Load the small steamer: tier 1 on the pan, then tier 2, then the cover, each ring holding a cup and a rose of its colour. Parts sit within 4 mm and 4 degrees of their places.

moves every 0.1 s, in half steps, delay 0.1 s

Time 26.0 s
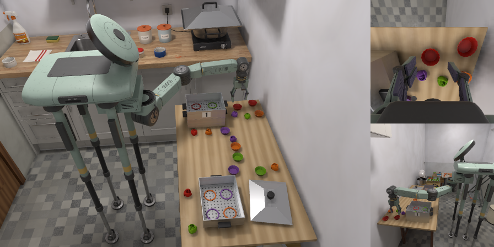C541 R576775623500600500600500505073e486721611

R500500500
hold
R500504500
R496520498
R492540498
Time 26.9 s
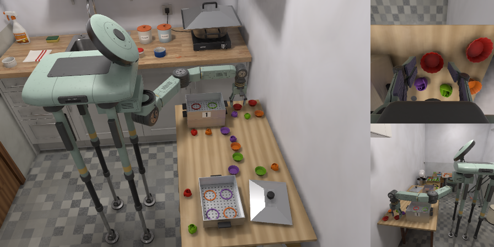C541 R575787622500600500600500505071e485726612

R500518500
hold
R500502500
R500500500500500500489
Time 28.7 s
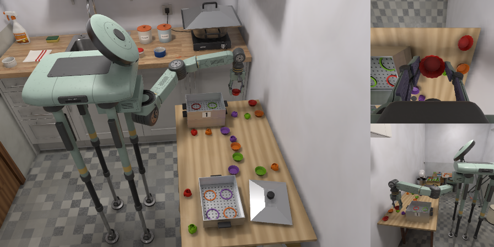C541 R567758621500600500600500505056e478712614

R388472483e391474529
R384478481e385466521
R383482479
R383484479
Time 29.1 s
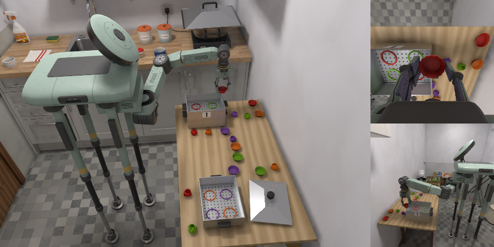C541 R544751618501600501600499505056e455706620

R380488481
R382494481
R388508481
R410540485
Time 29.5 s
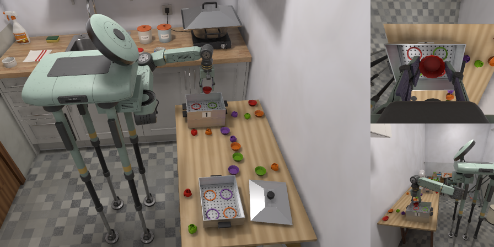C541 R520748613501600501600499505056e431704621

R436566488
R466568493
R484554498
R496530500
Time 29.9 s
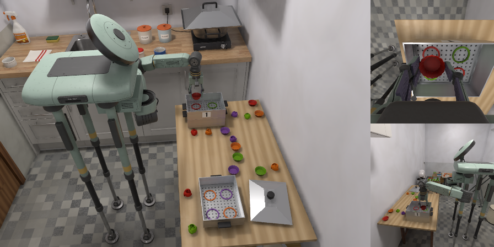C541 R506758611500600500600500505056e417711620

hold
hold
hold
R502524500
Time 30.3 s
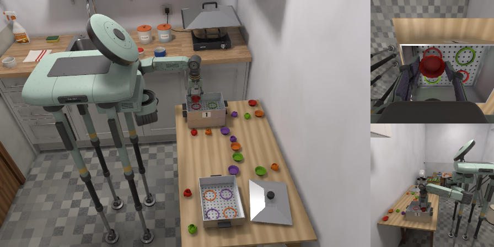C541 R506762611500600500600500505056e416713621

R502546500
R500554500
R500544500
R500532500
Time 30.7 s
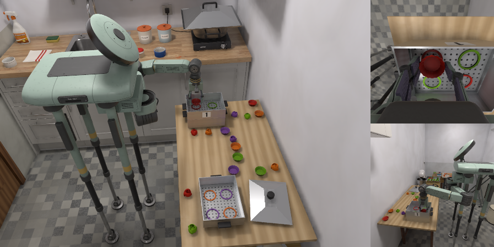C541 R506769611500600500600500505056e416716621

R500520500
R500510500
R500504500500500500509
R500500500
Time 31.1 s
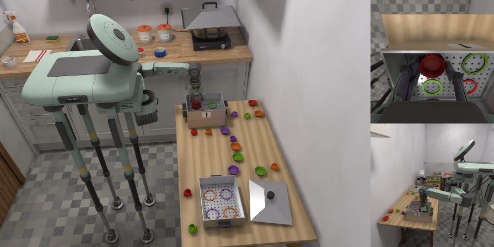C541 R506774611500600500600500505056e416719621

hold
hold
hold
hold
R500472500
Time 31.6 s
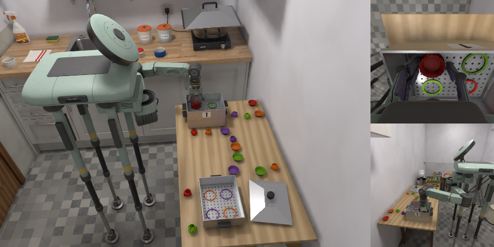C541 R506774611500600500600500505065e416719621

R500440500
R502412496
R506404486
R519412465
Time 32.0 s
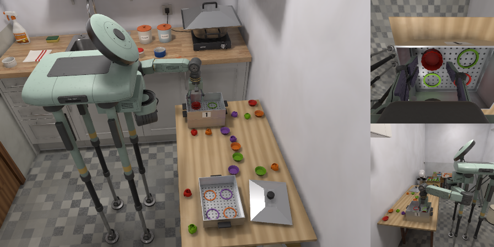C541 R506764611500600500600500505065e417713621

R534432439
R546468419
R551496407
R553514401500500500500
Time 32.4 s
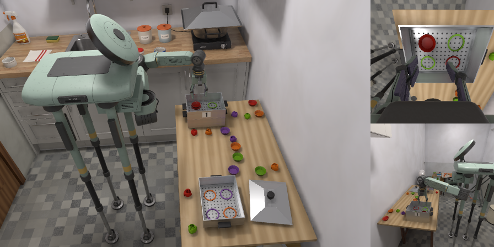C541 R512750600500600500600500505065e425704620

R553520403e580478496
R553522403
R553520403
R553520405
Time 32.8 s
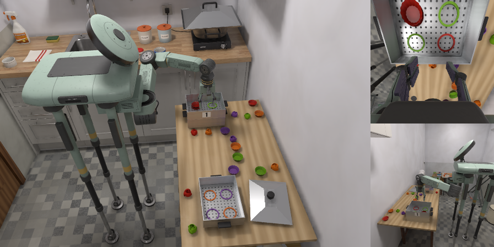C541 R523753580500600500600500505065e443700620

R555522403
R555522403
R553522405498500498507
R551520405e601516467
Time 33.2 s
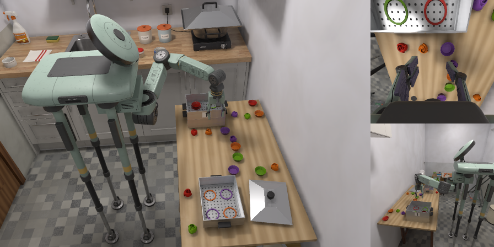C541 R534758560499600500600501505065e463698616

R553522405e607534463
R553522405500500500500e603530455
R555524403e598516443
R553522403
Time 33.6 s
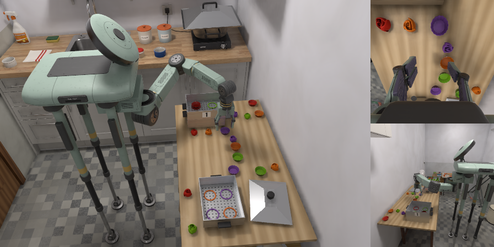C541 R545762540499600500600501505072e485702608

R551524407
R551530409
R546536417
R532538445
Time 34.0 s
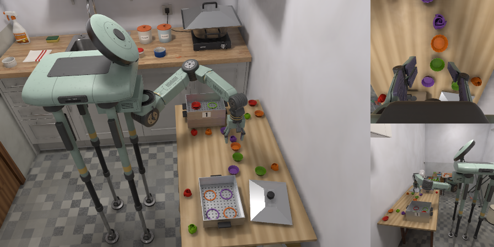C541 R555767521499600501600501505072e503704593

R517538470
R506524490
R502510498
hold
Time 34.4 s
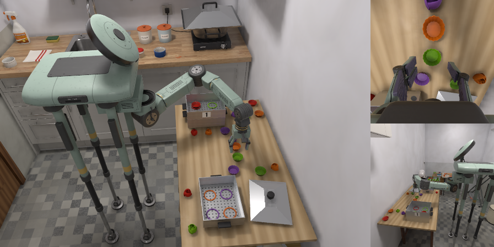C541 R560775513499600501600500505072e509707587

hold
hold
R498520500
R498542498
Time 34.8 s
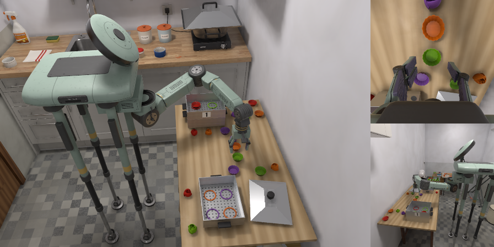C541 R560775513500600500600500505072e509707587

R498562498
R500564500500500500497
R500552500
R500532500500500500494
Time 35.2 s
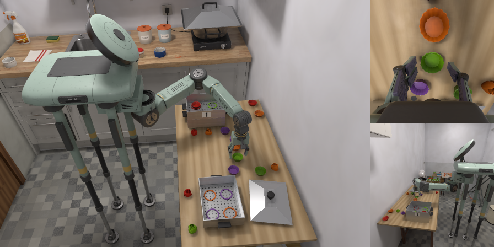C541 R560787512500600500600500505069e510712587

R500518500
R500508500
hold
hold
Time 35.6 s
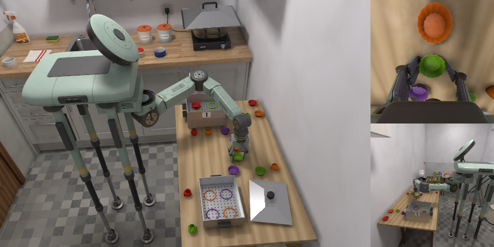C541 R560790512500600500600500505065e511715587

R500500502500500500489
hold
hold
hold
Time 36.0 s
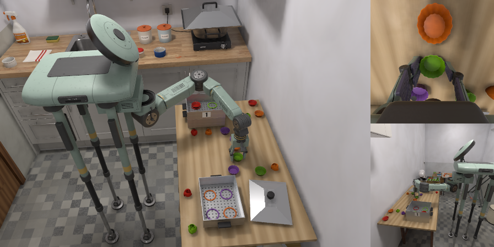C541 R560790512500600500600500505056e511715587

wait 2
R498472502
R498444510
R491432536
R482440562
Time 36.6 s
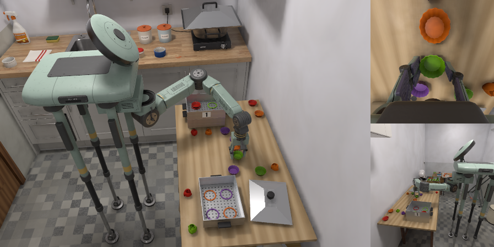C541 R559785513500600500600500505056e510712588

R476446583
R473446593
R473448599500500500500
R473448601
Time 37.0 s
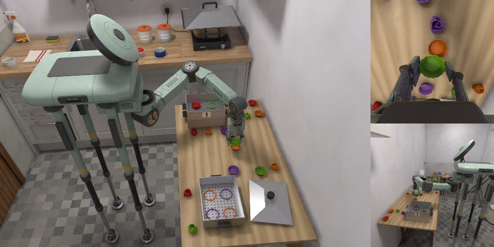C541 R555773528500600500600500505056e498706599

R473450599
R471450601
R471452599
R473452601
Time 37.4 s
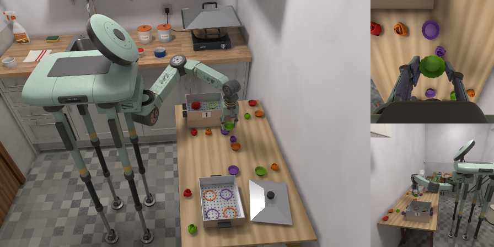C541 R549762549500600500600500505056e481702609

R473458601
R471464603
R471470605
R471476607
